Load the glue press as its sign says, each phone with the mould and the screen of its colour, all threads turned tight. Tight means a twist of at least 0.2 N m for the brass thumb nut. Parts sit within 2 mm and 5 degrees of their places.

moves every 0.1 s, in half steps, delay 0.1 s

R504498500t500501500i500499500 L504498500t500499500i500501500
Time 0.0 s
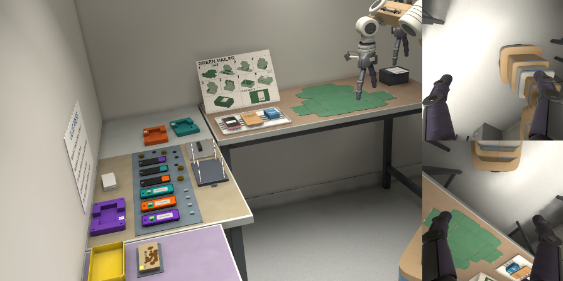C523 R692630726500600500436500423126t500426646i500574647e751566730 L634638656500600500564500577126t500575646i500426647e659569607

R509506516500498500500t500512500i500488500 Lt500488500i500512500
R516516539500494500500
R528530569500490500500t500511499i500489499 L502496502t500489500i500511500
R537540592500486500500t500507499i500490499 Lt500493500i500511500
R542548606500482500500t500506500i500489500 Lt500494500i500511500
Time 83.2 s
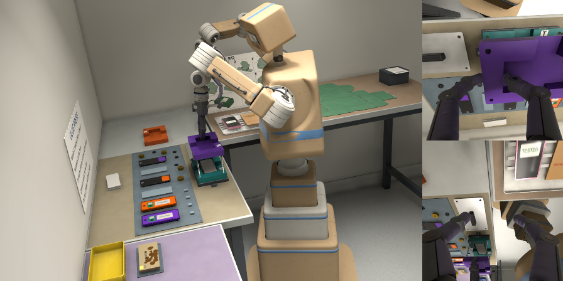C523 R484657752502597476600500507068t500457646i500542647e535585787 L473670671488599492518494402024t500521646i500480645e490583624

hold
L502498496
hold
hold
hold
L504502498498500498500
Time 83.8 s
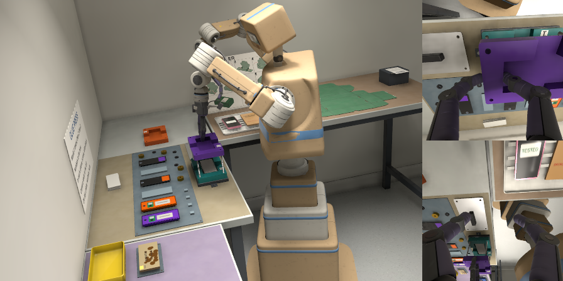C523 R484657752502597476600500507068t500457646i500542647e535585787 L473671671488599492518494402024t500521646i500480645e490583625

L504508498
L504510498
L502508498
L502504498
hold
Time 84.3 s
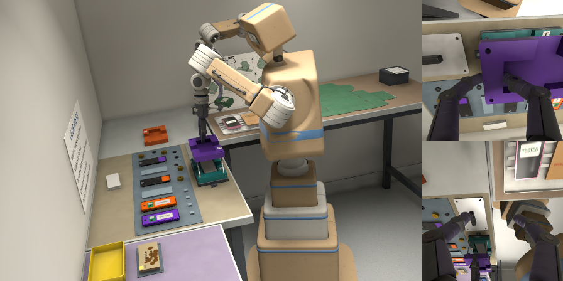C523 R483657752502597476600500507068t500457646i500542647e535585787 L473674671489599491518493402024t500521646i500480645e489585626

hold
hold
hold
L502500496502498500500
L502506496504498502500
L502516496
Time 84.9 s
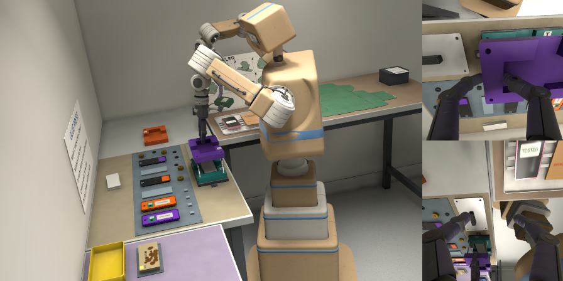C523 R484657752502597476600500507068t500457646i500542647e535585787 L473674671489599493518495402024t500521646i500480645e488586624

L502520496
L502518496
L502512498
L502504498
hold
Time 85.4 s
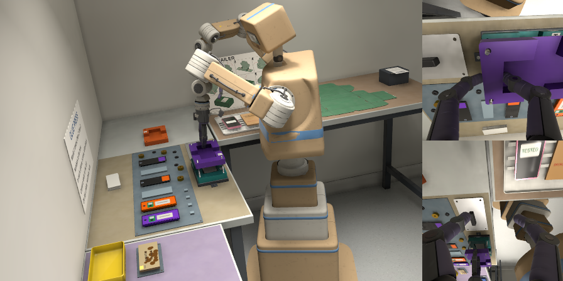C523 R484657752502597476600500507068t500457646i500542647e535585787 L473679671489599493519496402024t500521646i500480645e486589625

hold
L502508498
L502518498
L504522498
L504516496
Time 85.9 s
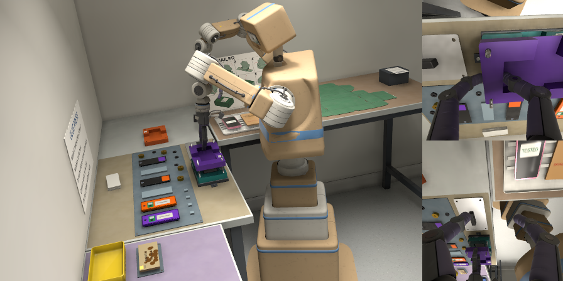C523 R484657752502597476600500507068t500457646i500542647e535585787 L473682671489599493519496402024t500521646i500480645e485591626

L502506496
L502500498
hold
hold
hold
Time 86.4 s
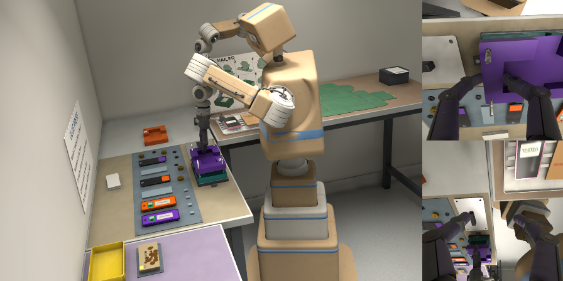C523 R484657752502597476600500507068t500457646i500542647e535585787 L473685671488599493519496402024t500521646i500480645e485592626

L502504496500502498500
L502512496
L502518498
L502518498496500500500
L502512498
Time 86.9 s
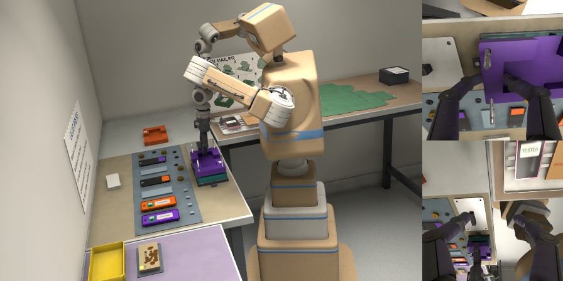C523 R483657752502597476600500507068t500457646i500542647e535585787 L473689671489599493518495402024t500521646i500480645e484594627

L502508498496500500500
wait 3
L502498498t500478490i500528488
Lt500492497i500510497
L502496498t500501500i500499500
L502488498t500503500i500497500
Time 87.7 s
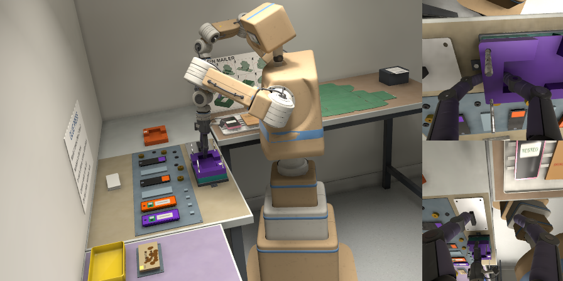C523 R484657752502597476600500507068t500457646i500542647e535585787 L473690671489599492518494402027t500523646i500479646e484595628

L502466498t500504500i500496500e512476497
L502442494500502500500t500517500i500483500e517462489
L495418482500514500500t500519500i500481501e518448471
L482406465500530498500t500514500e517442449
L465434436502558494500e504454422
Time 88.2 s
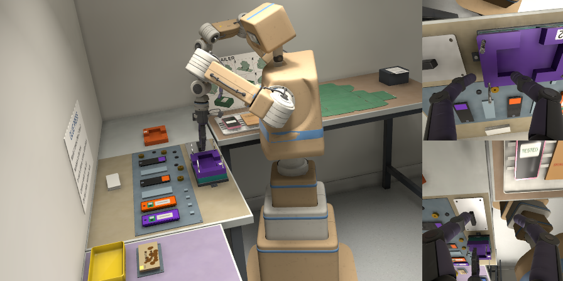C523 R484657752502597476600500507068t500457646i500542647e535585787 L471674668489599493507494400064t500541646i500461647e488584621

L449474411500584492500
L445504399500594492500
L445516399498596494500
L449520399496596494500
L450522396496598494500
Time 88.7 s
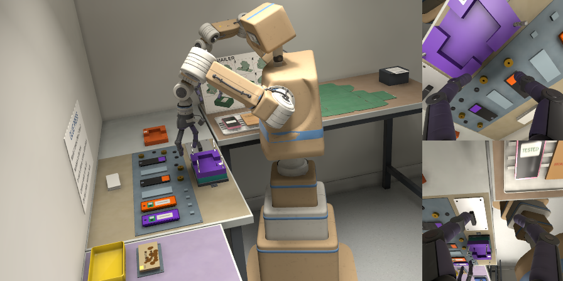C523 R483657752502597476600500507068t500457646i500542647e535585787 L458673645493600500438496421067t500542646i500458647e485582601

L453520398496596494500e484532433
L454520396494598496500e480546433
L460522396492598498500e485544441
L462522394490598501500e493536446
L468522392490598501500e499528450
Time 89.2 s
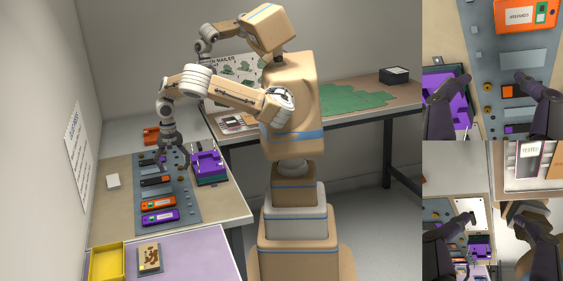C523 R483657752502597476600500507068t500457646i500542647e535585787 L446680619497600500400497498067t500542646i500458647e482589581

L474520393490596503500e505526450
L478520393492598502500e511526443
L482520393492596504500e515530439
L484520397492592506500e519532439
L487520407492584506500e521534443
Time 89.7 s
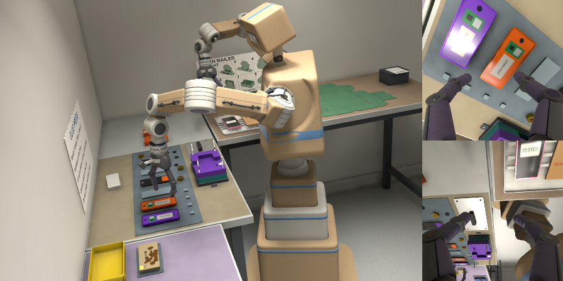C523 R483657752502597476600500507068t500457646i500542647e535585788 L439686588493600497440498580067t500542646i500458647e486598561

L490518420494572504500e520530453
L493518436496558504500e516528463
L494518460498538504500e509526476
L499516478498522502500e501522488
L500508492498510502500
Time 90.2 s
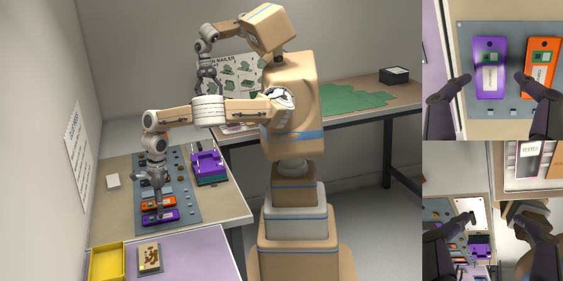C523 R483657752502597476600500507068t500457646i500542647e535585787 L436692573489599498481499598067t500542646i500458647e490605552

L502502498
hold
hold
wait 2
L502496504
L502496506
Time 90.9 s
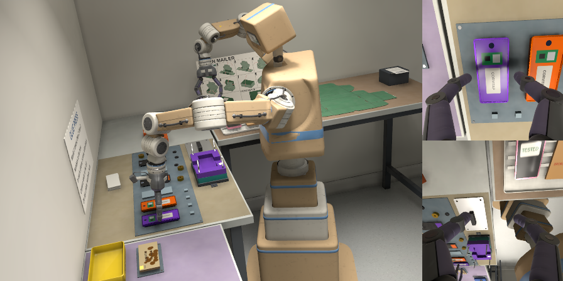C523 R483657752502597476600500507068t500457646i500542647e535585787 L436693573488599498482500598067t500542646i500458647e490606552

hold
hold
hold
L504510500
L506524498
L506526496
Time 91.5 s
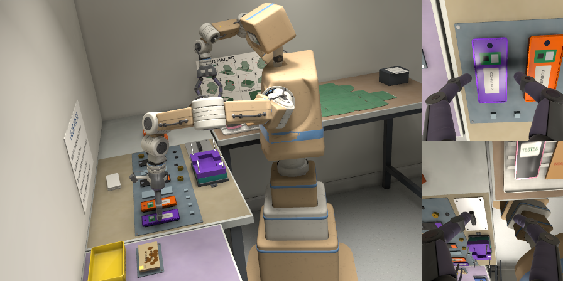C523 R483657752502597476600500507068t500457646i500542647e535585787 L436693573488599498482500598067t500542646i500458647e490606552

L504518498
hold
L504500502
hold
hold
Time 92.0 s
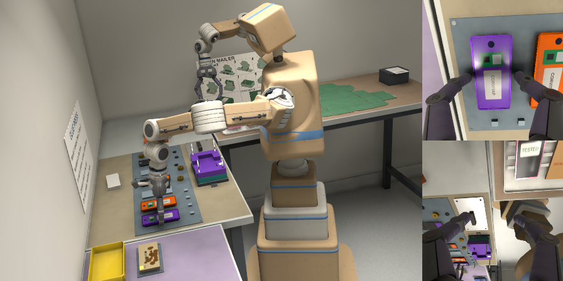C523 R483657752502597476600500507068t500457646i500542647e535585787 L437698573488599498482500598067t500542646i500458647e490608551

hold
Lt500495500i500505500
L502498498
Lt500495500i500505500
Lt500495500i500505500
Lt500495500i500505500
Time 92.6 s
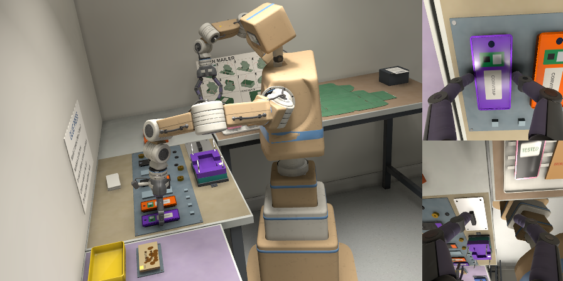C523 R483657752502597476600500507068t500457646i500542647e535585787 L437698573488599498482500598056t500537646i500463647e490609551

Lt500500499i500501500
Lt500497499i500505499
Lt500494499i500511498
Lt500490499i500514497
hold
L502492502t500490499i500514498
L502486502
L502472508500498500500
L505458522500492500500
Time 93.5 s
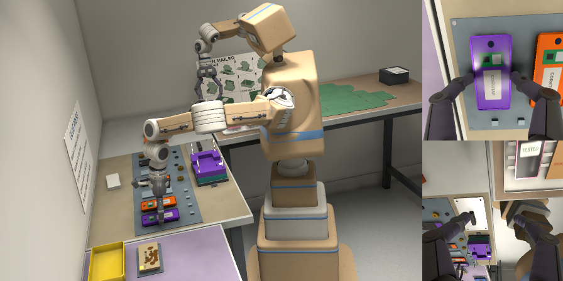C523 R483657752502597476600500507068t500457646i500542647e535585787 L436697573488599498482500598054t500535646i500465646e490608551

L507448550500482500500
L512448581500470500500
L516448609500460500500
L522454619500454498500e464458582
L531458623500448498500e469450594
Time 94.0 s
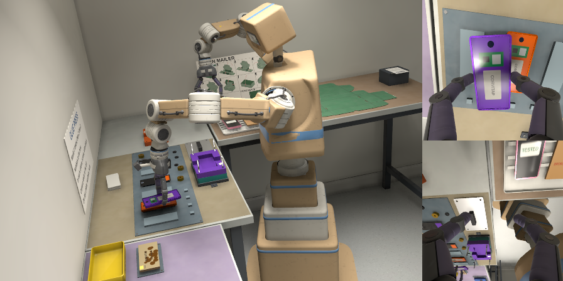C523 R483657752502597476600500507068t500457646i500542647e535585787 L439685592489599495459500591054t500535646i500465647e485599563

L538460618500444500500e479450595
L548460616502440500500e487454595
L556462611502436500500e497452596
L566464605502432500500e507452594
L573464598502430500500e513462585
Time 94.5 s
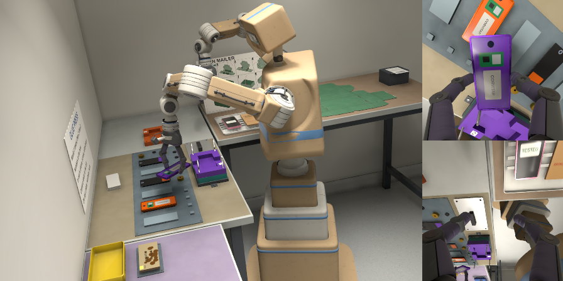C523 R484657752502597476600500507068t500457646i500542647e535585787 L451675622492599490418500558054t500535646i500465647e483586588

L581464596502428498500e516468581
L585468594502426498500e518474577
L581488584502430498500
L572522574502438498500
L551552551502456498500
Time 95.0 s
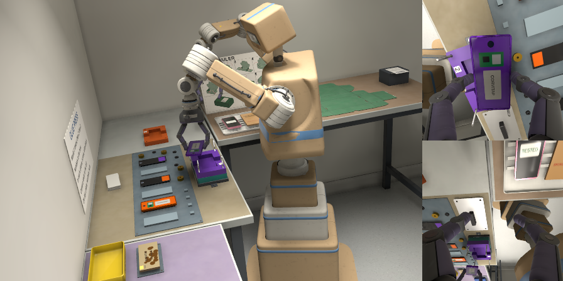C523 R484657752502597476600500507068t500457646i500542647e535585787 L470669644499599487400499504054t500535646i500465647e486580603

L525566525502478500500
L510562507502492500500
L504544500
L502524498
L502508498
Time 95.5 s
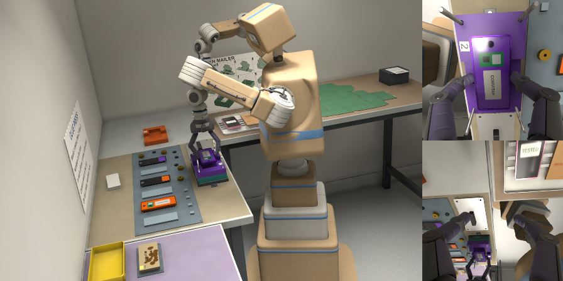C523 R483657752502597476600500507068t500457646i500542647e535585787 L477684652502599488401500483054t500535646i500465647e480591611

hold
hold
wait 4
L502498494
hold
hold
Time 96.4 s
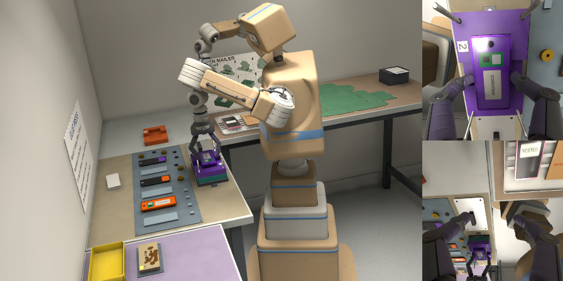C523 R484657752502597476600500507068t500457646i500542647e535585787 L476685651502599488401500483054t500535646i500465647e480591610

hold
L500502498500498500500
L500508498
hold
hold
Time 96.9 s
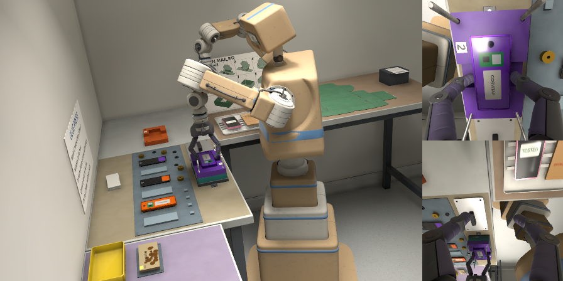C523 R484657752502597476600500507068t500457646i500542647e535585787 L476686651502599488402500482054t500535646i500465647e480592611

L502498498
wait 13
L504498500
hold
hold
hold
L500496496
hold
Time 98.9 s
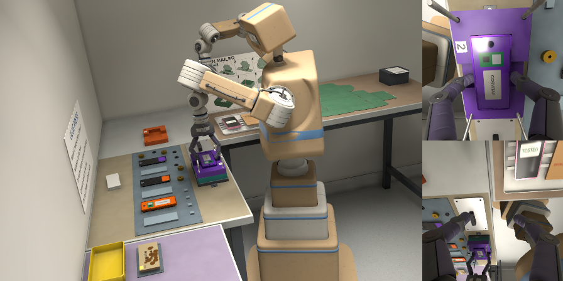C523 R484657752502597476600500507068t500457646i500542647e535585787 L476686651502599488402500482054t500535646i500465647e479592611

L502496496
hold
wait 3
L502504498
L502510498
L502514498
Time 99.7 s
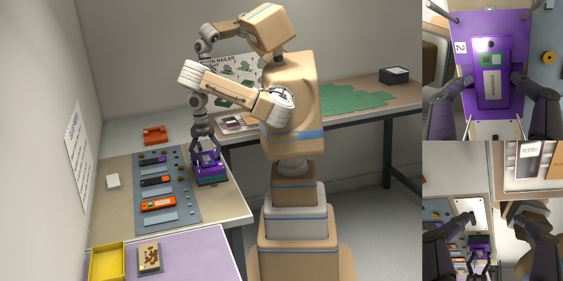C523 R484657752502597476600500507068t500457646i500542647e535585787 L476687651502599488402500482054t500535646i500465647e479593611

L502514498
hold
hold
L502498498
hold
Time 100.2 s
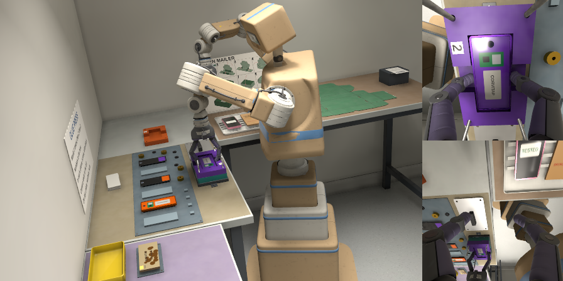C523 R484657752502597476600500507068t500457646i500542647e535585787 L476690651502599488402500482054t500535646i500465647e478595611

hold
hold
Lt500495499i500507499
Lt500499500i500501500
L502496498t500502500i500498500
L502494498t500504500i500496500
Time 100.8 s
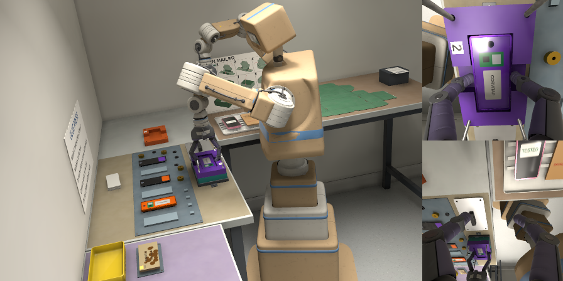C523 R484657752502597476600500507068t500457646i500542647e535585787 L476690651502599488402500482056t500536646i500464647e478595611

Lt500507500i500494500
Li500495500
Lt500503500i500497500
hold
R504498500500498500500t500501500i500499500 L502494498
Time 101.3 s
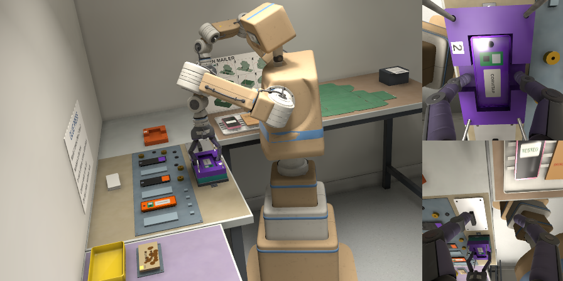C523 R484657752502597476600500507068t500457646i500542647e535585787 L476689651502599488402500482068t500543646i500458647e478594611

R509504510504486500500t500506500i500492499 L502474498
R513512519510470501500t500503500i500497500 L502448496e518464491
R518522531514452505500t500507500i500490499 L497420488502504500500
R524528541518440507500t500499500i500502500 L493406474506510502500
R526528545518438507500t500499500 L483410447512520501500
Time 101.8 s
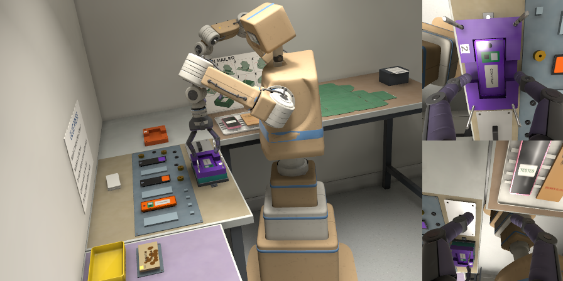C523 R487662759505599486593500538055t500463646i500535646e535584787 L475675649501600490401500486068t500543646i500458647e483585605

R524526543517438509500 L472422417518530501500
R520522535515446509500 L463444398524538499500
R518518529511458509500 L458462390526540499500
R513512521508470508500 L460472394524540497500e536518380
R511508515506480504500 L463476400522538497500e537518406
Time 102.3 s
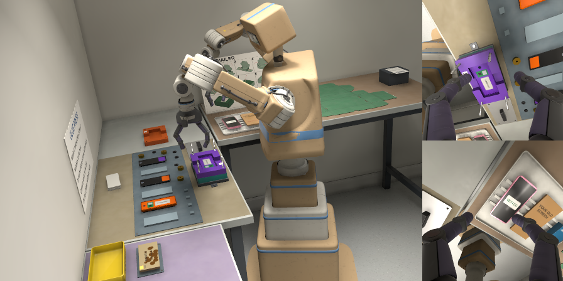C523 R491668769501600498569500572061t500461646i500539646e539585790 L466662627502600509401500514068t500543646i500458647e489582576

R506502506502490502500 L468480420518532497500
L472482433516526495500
L481486453510520495500
L490492468506514498500
R502498500 L497494484
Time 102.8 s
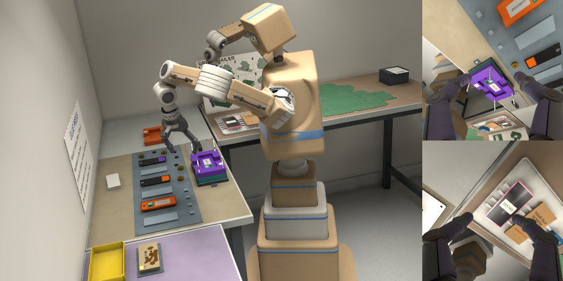C523 R492668770500600500564500577062t500461646i500539646e541586791 L459657609510597523408500539068t500543646i500458647e496586559

hold
hold
hold
hold
hold
R502498502 L502500502
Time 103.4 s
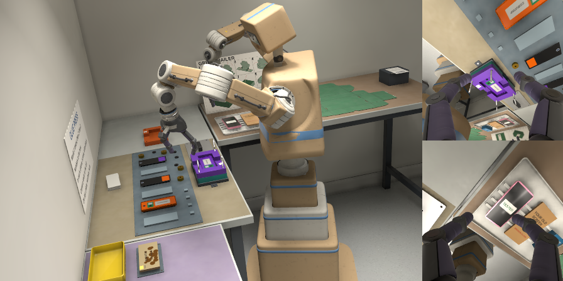C523 R492669770500600500564500577062t500461646i500539646e541586791 L459657609510597523408500539068t500543646i500458647e496586559

hold
hold
hold
hold
B501499505
B502498515
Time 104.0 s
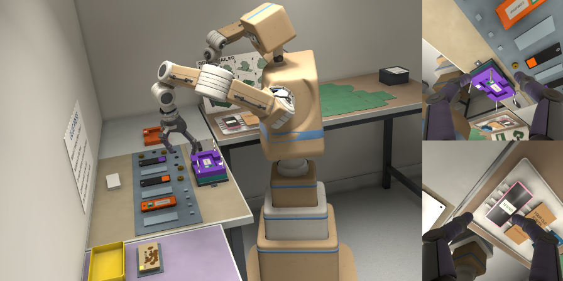C523 R492669770500600500564500577062t500461646i500539646e541586791 L459657609510597523408500539068t500543646i500458647e496586559

B504497527
B506495537
B507494547
B508493555
B510492563
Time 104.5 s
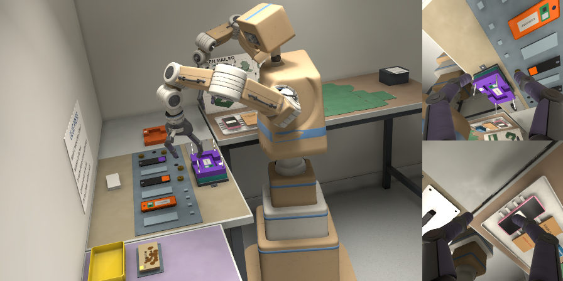C523 R477669763500600500554500584062t500461646i500539646e526586791 L464657599507597524404500527068t500543646i500458647e506586555

B511492570
R502498500 B512491575
B512491578
B513490582
B513490583
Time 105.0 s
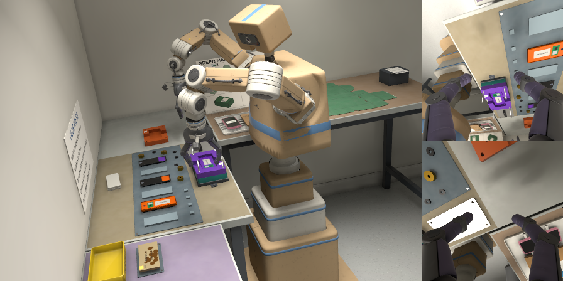C523 R446669739500600500527500596062t500461646i500539646e482586779 L482657579499597525400500498068t500543646i500458647e537586548

B513490582
B512491579
B511491575
B511491570
B510492562
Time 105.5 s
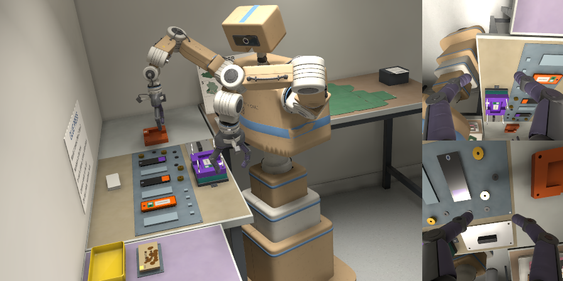C523 R426669712500600500501500600062t500461646i500539646e453586761 L502657566493597524404500472068t500543646i500458647e561586550

B508494555
B507495547
B506495536
B504496525
B502498514
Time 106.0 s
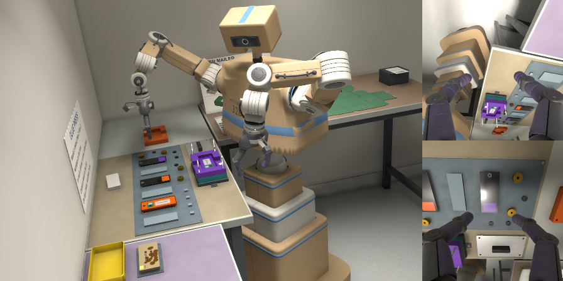C523 R416669690500600500483500599062t500461646i500539646e431586741 L517657560489597523410500455068t500543646i500458647e580586557

hold
hold
hold
hold
R500522502
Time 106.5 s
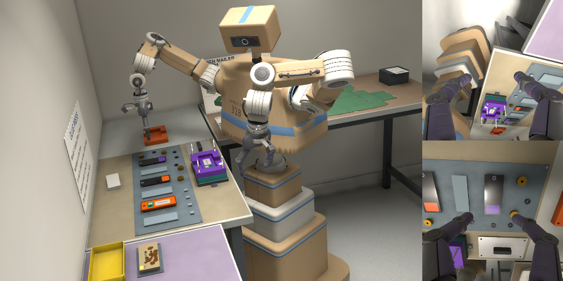C523 R416669689500600500482500598062t500461646i500539646e431586740 L518657560489597522411500455068t500543646i500458647e581586557

R500548502
R500570502
R498580502e470552492
R498576502
R500564504e478546493
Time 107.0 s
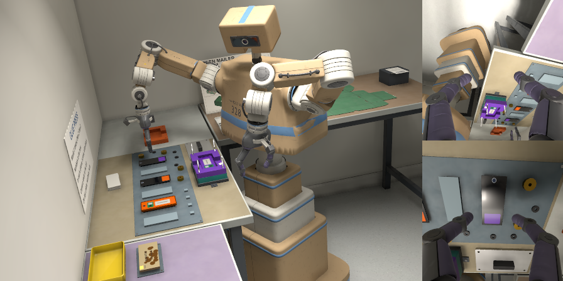C523 R415685690501600500482500598062t500461646i500539646e426594739 L518657560489597522411500455068t500543646i500458647e580586557

R502544502e484538497
R502528502e488528499
R502512502
hold
hold
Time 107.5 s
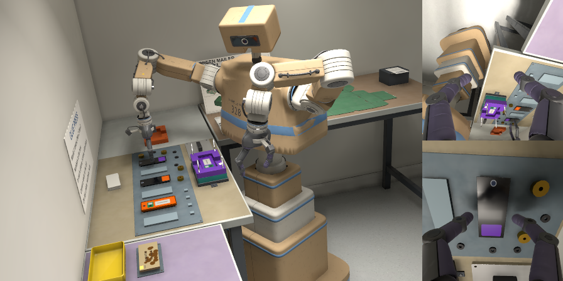C523 R415694690500600500482500598062t500461646i500539646e422602739 L518657560489597522411500455068t500543646i500458647e581586557

hold
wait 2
R500510500
R500522500
R500522500
R500516500
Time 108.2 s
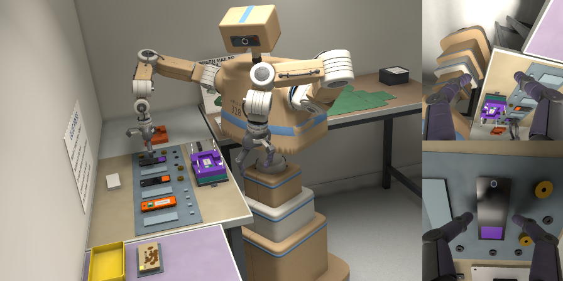C523 R415697690500600500482500598062t500461646i500539646e421604738 L518657560489597522411500455068t500543646i500458647e581586557

Re496514498
hold
hold
hold
hold
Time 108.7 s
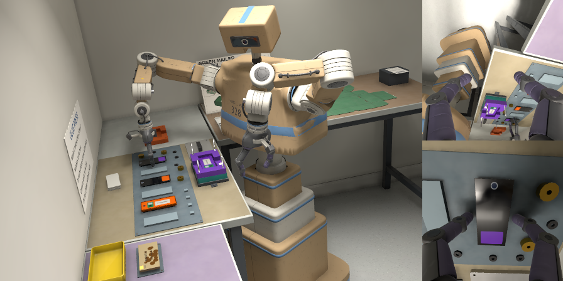C523 R415699690500600500482500598062t500461646i500539646e421606738 L518657560489597522411500455068t500543646i500458647e581586557

R502498502t500505500i500495500
R504498502
Rt500505500
Rt500505500i500495500
Rt500505500i500495500
Rt500500501i500499500
Rt500502499i500495499
Rt500504499i500493499
R502494502t500506499
R502488502t500505499
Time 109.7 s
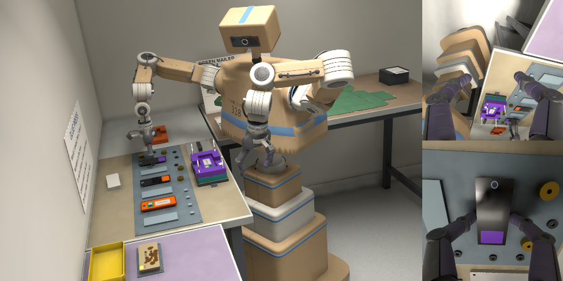C523 R415699690500600500482500598050t500467646i500533646e421606738 L518657560489597522411500455068t500543646i500458647e581586557

R504472500
R508450498500496502500i500493499
R525432487500484500500
R551422471500466500500
R574428454500446500500
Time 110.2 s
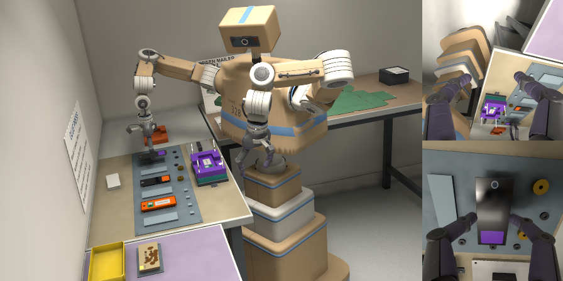C523 R419688688500600499474500597049t500468646i500533646e424599738 L518657560489597522411500455068t500543646i500458647e581586557

R593446443502432500500e517446437
R605460436502426498500e520448423
R609464434500422498500e524454417
R609466434500420498500e529458412
R613466434500418498500e539460408
